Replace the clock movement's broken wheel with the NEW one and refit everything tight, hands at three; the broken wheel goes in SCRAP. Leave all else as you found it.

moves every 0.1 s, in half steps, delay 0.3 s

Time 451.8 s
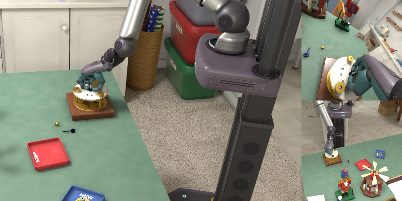C532 R466722615498600501403498524007t518529606i519558608m506544574r490540566l479539559e516591642

R503478500m500500497r500500497
R501464501i501495498m500500497l501500498
R501456499m500500497r500500497l500500498
R500464500i501496498m500500497l500500498
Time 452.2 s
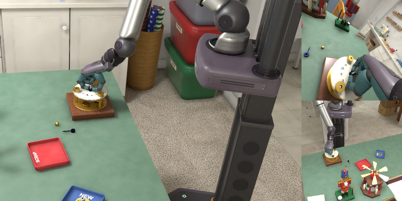C532 R466721615498600500403498524004t518532606i518559608m506544571r490540563l479539557e516590642

hold
Rm500500497r500501498l500501498
hold
hold
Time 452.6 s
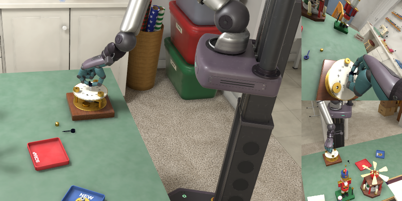C532 R466715615498600501403498524004t518533606i518559608m507544567r490540560l479539555e519584640

R503498500
Rm500501500r500501499l500501499e503504508
hold
hold
hold
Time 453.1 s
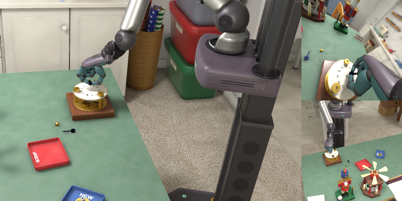C532 R466714615498600500403498524004t518533606i518559608m507544564r490541558l479540553e519583639

R485496516
R466494536
R438500566
R421512582501498501500
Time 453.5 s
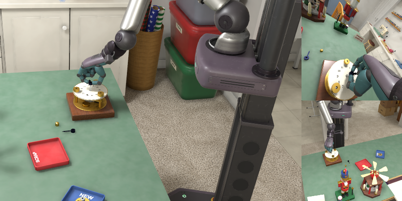C532 R466714615498600501403498524004t518533606i518559608m507545565r490542557l478541552e519584640

R412532591501496501500
R414552589
R423574579
R436592566500498503500
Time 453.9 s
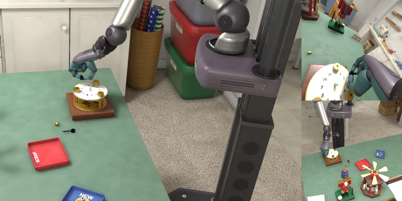C532 R453716628498600501403498523004t518533606i518559608m507545565r490542557l478541552e518587642

R456600544
R475598529
R491574513
R499548504
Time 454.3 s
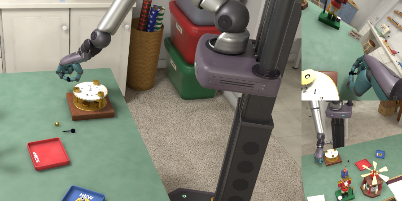C532 R442728639498600501402498521004t518533606i518559608m507545565r490542557l478541552e514598646

hold
R501506499500500500500
Re500506503
hold
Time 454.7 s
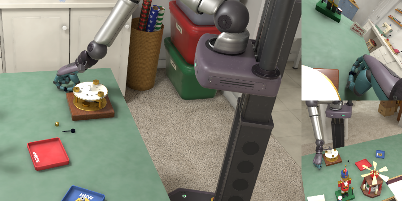C532 R440741642497600501402497521004t518533606i518559608m507545565r490542557l478541552e512613649

hold
hold
hold
Rt500501500i500499500
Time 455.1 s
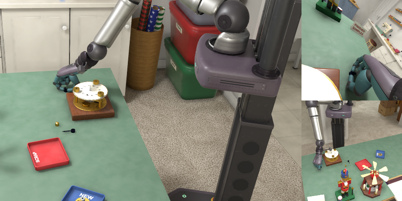C532 R439741642497600501402497521004t518533606i518559608m507545565r490542557l478541552e512614650

Rt500499500i500501500
Rt500496500i500503500
Rt500494500i500505500
Rt500494500i499506499m500499504r500500503l500500502
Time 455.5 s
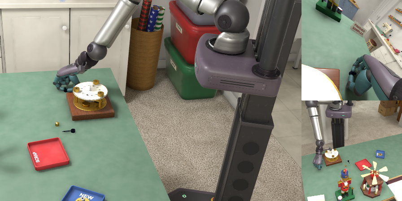C532 R439741642497600501402497521004t518533607i518560608m507545565r490542557l478541552e512614650

Rt500498500m500499507r500499504l500499503
Rt500501500i499502500m500499507
Rm500500505l501497504
R503486500m500500503r500500502l501498503
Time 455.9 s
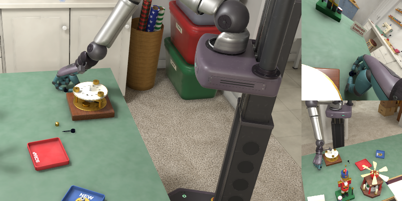C532 R439741642497600501402497521014t518526606i518566608m507544568r490541560l478541554e512614650

R503472500l501499503
R503462500r500500502
R501462499r500500502
R501474499m500500501l500500501
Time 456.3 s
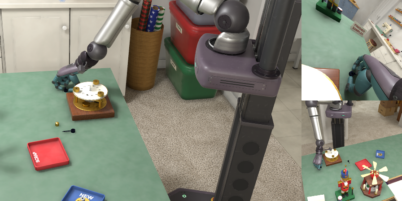C532 R440740642497600501402497521012t518528606i517567608m507543573r490541562l479538557e512614650

Rr500500502l500500501
hold
hold
hold
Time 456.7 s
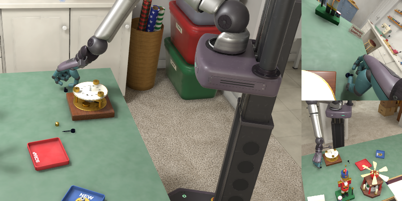C532 R440735642497600501402497521012t518528606i517567608m507543574r490541565l479539559e513608649

Rt500497504i500503505m499500504
Rt500487514i500516515m499505523
Rt500473518i502529517m498524542
Rt499466512i503530510m498555544
Rt499473503i506521501m498554527
Rt498485498i505510498m503537507
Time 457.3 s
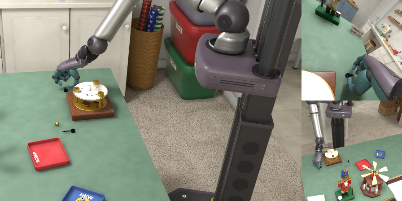C532 R440735642497600501402497521025t518520616i517577620m507544589r490541566l479539559e513608649

Rm503517500
hold
hold
R503472500500502500500t500515501i500486501m500488500
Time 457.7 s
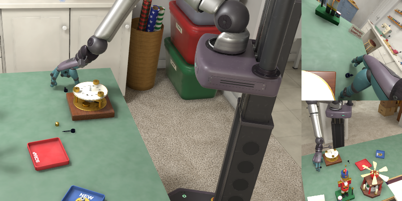C532 R440735642497600501402497521096t517490624i522604625m504599625r490541566l479539559e513608649

R504444498500510500500t500517501i500484501m500488500
R508406494500528500500t499515501i500487501m500489500
R515390487500548500500t499512500i500489500m500488500e489382383
R518396481500564500500t500514500i500488500m500488500e484390353
